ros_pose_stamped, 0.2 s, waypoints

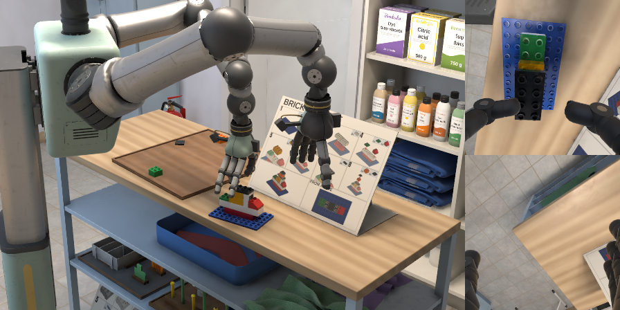R 550 -303 1143, 0 0 -100, 0 100 0, 126, tips 0 -75 145, 23 74 147, 0 74 147, -23 74 147. L 482 37 968, 3 3 -100, 74 67 4, 40, tips 0 30 128, 23 -91 138, 0 -28 130, -23 -93 137. Base. Camera -65 -1720 1835, 26 88 -39, 96 -28 1
right_pose: {position: {x: 0.5500, y: -0.3034, z: 1.1426}, orientation: {x: 0.000, y: -1.000, z: -0.001, w: 0.001}}
right_gripper: {position: 0.1261}
right_thumb: {thumb_x: 0.0000, thumb_y: -0.0753, thumb_z: 0.1451}
right_index: {index_x: 0.0230, index_y: 0.0736, index_z: 0.1467}
right_middle: {middle_x: 0.0000, middle_y: 0.0736, middle_z: 0.1467}
right_ring: {ring_x: -0.0230, ring_y: 0.0736, ring_z: 0.1467}
left_pose: {position: {x: 0.4818, y: 0.0374, z: 0.9678}, orientation: {x: 0.406, y: 0.913, z: 0.021, w: 0.007}}
left_gripper: {position: 0.0401}
left_thumb: {thumb_x: 0.0000, thumb_y: 0.0298, thumb_z: 0.1279}
left_index: {index_x: 0.0230, index_y: -0.0908, index_z: 0.1379}
left_middle: {middle_x: 0.0000, middle_y: -0.0279, middle_z: 0.1296}
left_ring: {ring_x: -0.0230, ring_y: -0.0930, ring_z: 0.1367}
base: {forward: 0.0000, left: 0.0000, turn_left: 0.000}

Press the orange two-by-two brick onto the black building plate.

right_pose: {position: {x: 0.5501, y: -0.3028, z: 1.1424}, orientation: {x: 0.000, y: -1.000, z: 0.000, w: 0.000}}
left_pose: {position: {x: 0.4889, y: 0.0873, z: 0.9724}, orientation: {x: 0.358, y: 0.933, z: 0.020, w: 0.005}}
left_gripper: {position: 0.0415}
left_thumb: {thumb_x: 0.0000, thumb_y: 0.0307, thumb_z: 0.1285}
left_index: {index_x: 0.0230, index_y: -0.1003, index_z: 0.1309}
left_middle: {middle_x: 0.0000, middle_y: -0.0288, middle_z: 0.1296}
left_ring: {ring_x: -0.0230, ring_y: -0.1018, ring_z: 0.1301}
